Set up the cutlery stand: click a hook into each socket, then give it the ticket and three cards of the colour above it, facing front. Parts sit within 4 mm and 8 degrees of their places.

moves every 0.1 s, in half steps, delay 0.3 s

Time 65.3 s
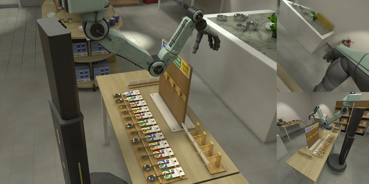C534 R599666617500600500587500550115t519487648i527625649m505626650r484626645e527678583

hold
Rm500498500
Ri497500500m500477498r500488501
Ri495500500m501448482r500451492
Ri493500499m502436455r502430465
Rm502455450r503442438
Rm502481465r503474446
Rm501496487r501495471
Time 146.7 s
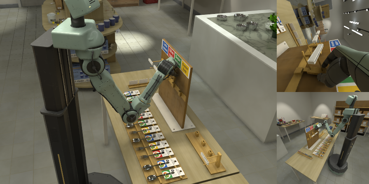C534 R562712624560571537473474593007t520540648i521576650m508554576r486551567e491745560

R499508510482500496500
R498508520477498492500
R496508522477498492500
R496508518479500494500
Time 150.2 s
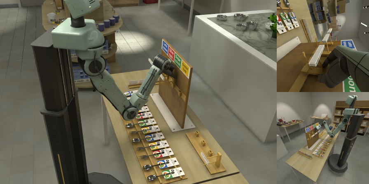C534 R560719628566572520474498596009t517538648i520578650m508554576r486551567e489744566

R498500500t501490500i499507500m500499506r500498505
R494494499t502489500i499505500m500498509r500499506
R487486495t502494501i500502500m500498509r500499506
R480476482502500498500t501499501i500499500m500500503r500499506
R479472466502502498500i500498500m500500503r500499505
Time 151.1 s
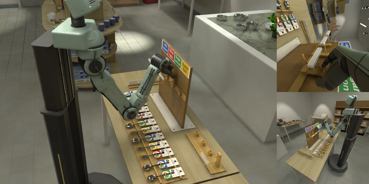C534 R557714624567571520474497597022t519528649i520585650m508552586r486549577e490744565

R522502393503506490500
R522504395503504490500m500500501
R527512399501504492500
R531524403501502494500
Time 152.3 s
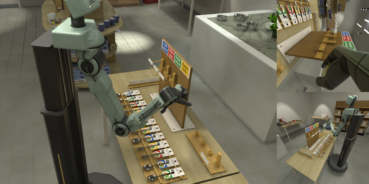C534 R575726563576561521477496597020t519529649i520584650m508552589r486549579e483749536

R543556422496500502500
R543556422496500502500
R543558422496500502500
R545558421496500502500
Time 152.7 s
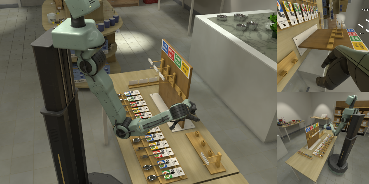C534 R585739546575563521475497597020t519529649i520584650m508552590r486548579e485747530

R545556421496498502500
R543556424
R539554428496500500500
R538550434496500502500
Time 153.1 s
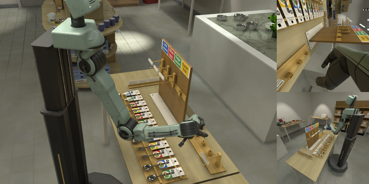C534 R595752528574564521474498597020t519529649i520584650m508552590r486548579e492742523

R540546450496500502500
R542542472
R531530489
R514512499
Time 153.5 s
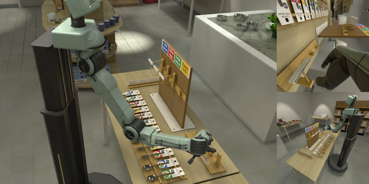C534 R604765512573565522472499596020t519529649i520584650m508552590r486548579e500734514

hold
hold
R502502502
R513512505
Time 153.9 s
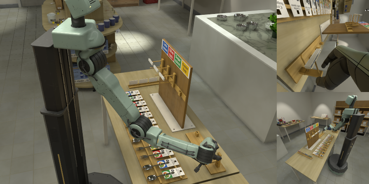C534 R610771508572566521472500596020t519529649i520584650m508552590r486548579e506728510

R523520508
R521516508
R513510505t500502500i500499500
R506506501t500505500i500495500
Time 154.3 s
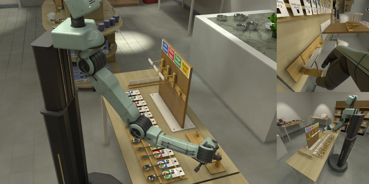C534 R611772509572566521473500596020t519529649i520584650m508552590r486548579e507728511

Rt500505500
Rt500505500i501495500
Rt500505500i501495500
Rt500504500i501495500
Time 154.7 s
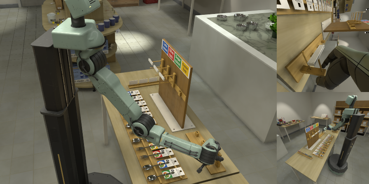C534 R615775510572566521473500596018t519531649i520582650m508552590r486548579e510725510

R500500500t500500499i500498500
Rt501516495i502485495m500500498r500500499
Rt503533487i505469487m500499496r500500496
R502496500500500502500t506544480i508459479
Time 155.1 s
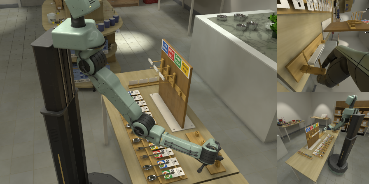C534 R615775510572566520473500596010t519536649i521577650m508552590r486548579e510725510

R504488500501500506500m500500496r500500496
R506476501501500512500i508459479m500500496r500500497
R508464501501502514500m500500496r500500497
R506442503499502512500m500500496r500501497
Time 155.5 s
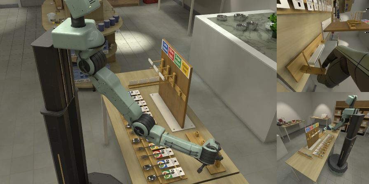C534 R615775510572566521473500596006t519538648i521575650m508552586r486549576e511724510

R499426508501500506500
R488422523502498502500m500500496r500501497
R474430543504500502500
R462444562504500502500m500501497r500501497
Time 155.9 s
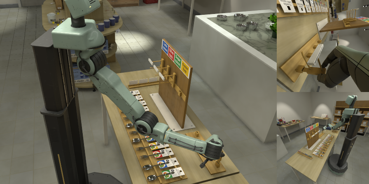C534 R616767510566573520474497596006t519538648i522575650m508552581r486549572e514721510

R455454575506498501500
R451456583508498501500
R449456583508498501500m500501499r500501499
R448456585508498501500
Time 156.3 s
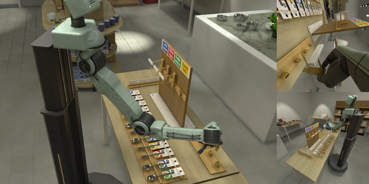C534 R611752519565573521474495596006t519538648i522575650m508552577r486550569e510727514

R448458585506498503500
R448458585508498503500
R448456585508498501500
R448456583508498501500
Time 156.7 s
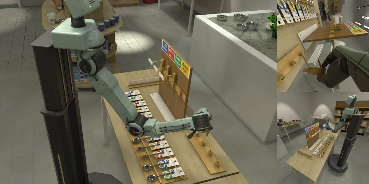C534 R600742537564573525474490596007t519538648i522575650m508554576r486551567e503736523

R449456583508498501500
R450456585508498501500
R450456585508498503500
R448456583508498503500
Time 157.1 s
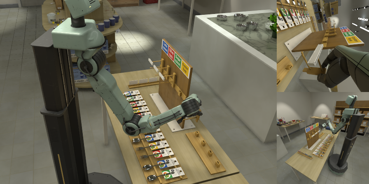C534 R588732555563572528473486595007t519538648i522575650m508554576r486551567e497741530

R449456583508498501500
R449456583506498501500
R449456583506498501500t508542480
R461462574506498501500
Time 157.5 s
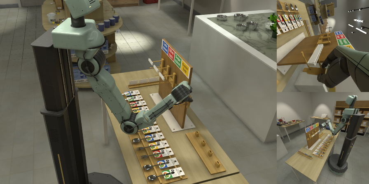C534 R576722574561572532473481594007t519538648i522575650m508554576r486551567e493744537

R480472562506498501500
R504486546
R523498530
R528502516
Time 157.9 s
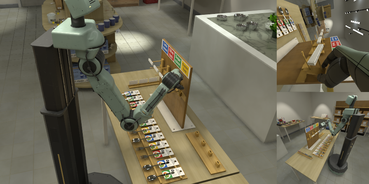C534 R566713591561571535473477594007t519538648i522575650m508554576r486551567e492745544

R521504508502500500500
R510502503
hold
hold
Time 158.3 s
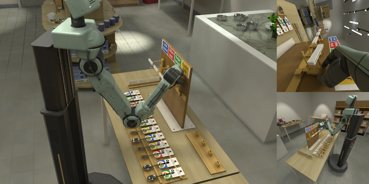C534 R569711599560571537473475593007t520538648i522575650m508554576r486551567e495743548

hold
R502504500500500498500
R502508500
R504510498498498498500
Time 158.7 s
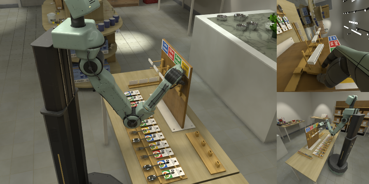C534 R570711600560571537473475593007t520539648i522575650m508554576r486551567e495743548

R504510498498498498500
R504508500494500497500
R502508504487500495500
R499508514482500496500
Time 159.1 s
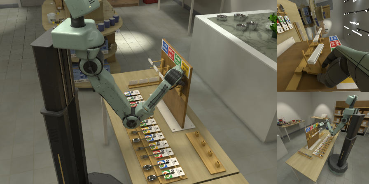C534 R570713599561570537472476593007t521539648i522575650m508554576r486551567e494744548

R498510520479500494500
R496510520479500494500
R498508518482500496500
R499504512490500497500
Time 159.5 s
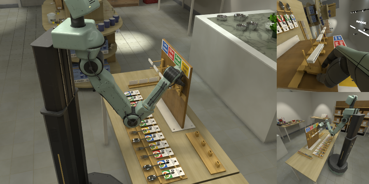C534 R570715600563571529471487595007t521538648i522575650m508554576r486551567e495743550

hold
R502500502500498500500
hold
hold
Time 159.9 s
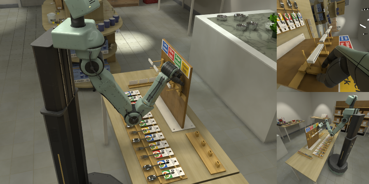C534 R569716603566572521472498596007t521538648i522575650m508554576r486551567e496743554

R502504502498498500500
R502510504
R502516504498498500500
R504520502
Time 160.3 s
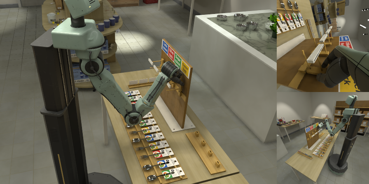C534 R569716603566572522471498596007t521538648i522575650m508554576r486551567e496743554

R504520502498500502500t505541481
R504528504498502502500
R504532504498504502500
R506532501t506542480
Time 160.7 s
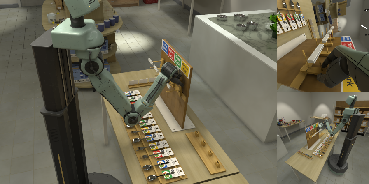C534 R569718603566572521470499595007t520539648i521576650m508554576r486551567e495743554

R508530503
R508528503
hold
hold
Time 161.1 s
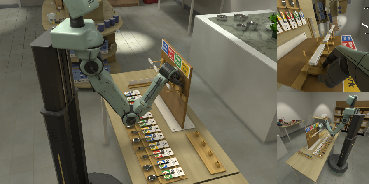C534 R568719603567571519473500596006t517539647i521576650m508554576r486551567e493744554

R508524503498498504500
R508520503
R506514501498498502500
R504508502
R502502502498500500500
R500498500
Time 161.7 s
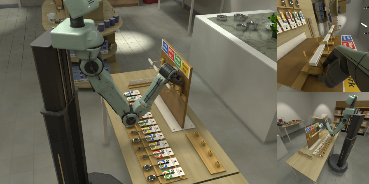C534 R568719603567571519473499596006t516539647i521576650m508554576r486551567e492745554

hold
hold
Rt505532487i505467486
R500502500t501511497i501488497
